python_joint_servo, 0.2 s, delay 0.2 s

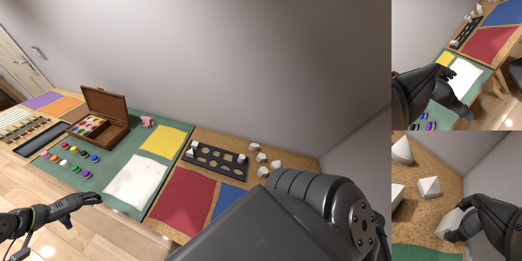R joints -48 3 73 93 46 -44 1, -57 -625 834, 0 0 -100, 26 -97 0, 49, tips 13 7 105, 20 68 106, 5 69 105, -8 33 52, -17 33 47. L joints 16 57 -26 114 80 -67 -39, 421 222 963, 0 0 -100, -34 94 0, 81, tips 13 10 103, 18 -89 104, 3 -90 105, -11 -90 102, -24 -88 86. Torso joints 824. Base. Camera 117 -44 1495, 58 -38 -72, -55 -84 0
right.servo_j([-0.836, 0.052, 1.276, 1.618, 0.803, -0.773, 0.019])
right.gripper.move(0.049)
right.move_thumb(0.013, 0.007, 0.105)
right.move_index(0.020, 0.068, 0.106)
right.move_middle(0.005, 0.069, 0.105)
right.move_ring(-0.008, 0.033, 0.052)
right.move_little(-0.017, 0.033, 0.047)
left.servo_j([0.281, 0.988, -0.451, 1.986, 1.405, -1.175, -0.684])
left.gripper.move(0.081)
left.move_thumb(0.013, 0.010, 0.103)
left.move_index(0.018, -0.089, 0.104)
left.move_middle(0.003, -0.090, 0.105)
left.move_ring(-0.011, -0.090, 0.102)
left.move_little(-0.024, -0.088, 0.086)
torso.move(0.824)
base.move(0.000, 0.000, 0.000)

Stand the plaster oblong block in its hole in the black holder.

right.servo_j([-0.846, 0.049, 1.284, 1.643, 0.804, -0.792, 0.031])
right.gripper.move(0.035)
right.move_thumb(0.014, 0.022, 0.104)
right.move_index(0.019, 0.060, 0.105)
right.move_middle(0.005, 0.061, 0.104)
right.move_ring(-0.008, 0.033, 0.049)
right.move_little(-0.017, 0.033, 0.044)
left.move_middle(0.003, -0.089, 0.105)
